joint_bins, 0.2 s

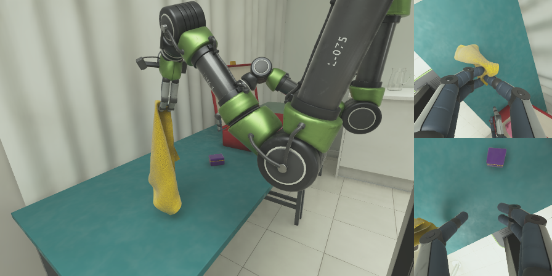R joints -11 -5 126 28 -78 132, 490 -93 233, 27 3 -96, -49 -86 -16, 53, tips 0 -35 146, 12 34 147, -12 35 147. L joints 0 8 134 23 -88 151, 543 172 360, 33 -3 -94, 76 -59 28, 0, tips 0 10 144, 12 -6 146, -12 -4 145. Torso joints 708. Base. Camera 86 604 473, 56 -76 -33, -82 -58 -4

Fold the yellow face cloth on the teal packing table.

133 125 129 145 129 98 107 128 128 128 128 128 128 128 128 128 124 138 116 132 123 118 0 128 128 128 128 128 128 128 128 128 128 128 128 128
